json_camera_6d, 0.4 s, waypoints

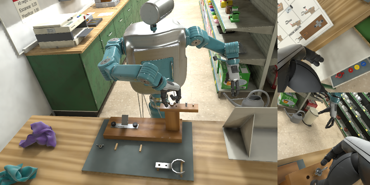R 152 46 948, 14 82 56, 92 -32 24, 23, tips 15 20 124, 15 73 126, 6 43 74. L 523 -27 1184, 12 73 68, -6 -68 73, 96, tips 15 12 123, 21 -106 124, 4 -106 125. Base. Camera 812, -13 -81 -58
{"right": {"position": [0.152, 0.046, 0.948], "rotation": [-0.372, -0.485, 0.792, 0.918, -0.316, 0.238], "gripper": 0.023, "thumb": [0.015, 0.020, 0.124], "index": [0.015, 0.073, 0.126], "middle": [0.006, 0.043, 0.074]}, "left": {"position": [0.523, -0.027, 1.184], "rotation": [-0.991, 0.128, 0.035, -0.061, -0.676, 0.734], "gripper": 0.096, "thumb": [0.015, 0.012, 0.123], "index": [0.021, -0.106, 0.124], "middle": [0.004, -0.106, 0.125]}, "base": [0.000, 0.000, 0.000]}

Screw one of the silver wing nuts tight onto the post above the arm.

{"right": {"position": [0.152, 0.046, 0.950], "rotation": [-0.620, -0.327, 0.714, 0.767, -0.444, 0.463], "gripper": 0.012, "thumb": [0.015, 0.026, 0.124], "index": [0.015, 0.064, 0.126], "middle": [0.006, 0.043, 0.074]}, "left": {"position": [0.523, -0.028, 1.184], "rotation": [-0.991, 0.127, 0.035, -0.061, -0.676, 0.735], "gripper": 0.096, "thumb": [0.015, 0.012, 0.123], "index": [0.021, -0.106, 0.124], "middle": [0.004, -0.106, 0.125]}, "base": [0.000, 0.000, 0.000]}
